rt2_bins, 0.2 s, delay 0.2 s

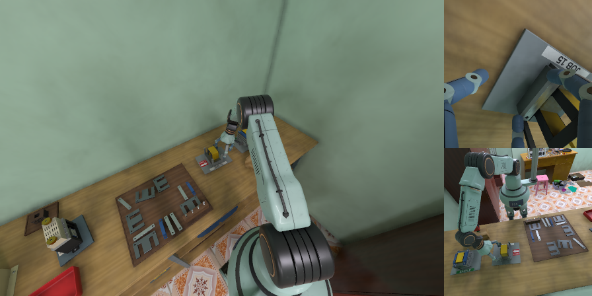R 553 -217 43, 2 28 -96, 7 96 28, 87, tips 0 -52 147, 44 26 147, -44 25 147. Base. Camera 34 164 768, 55 -39 -73, -58 -82 0

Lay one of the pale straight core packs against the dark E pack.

0 128 129 128 128 128 128 97 128 128 128 128 128 128 128 128 128 128 128 128
